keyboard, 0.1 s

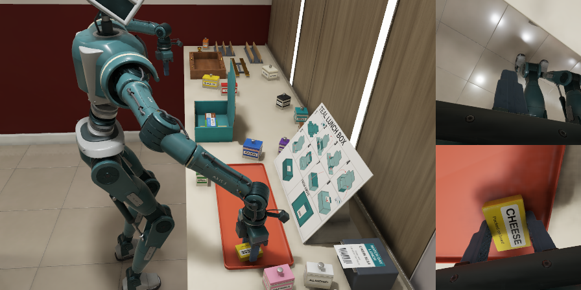R 111 839 697, -2 100 0, 31 0 -95, 47. L -240 707 1683, 1 100 0, 40 0 -92, 0. Base. Camera 1678, 1 56 83, 100 -2 0

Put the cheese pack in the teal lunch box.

R> r29 x10
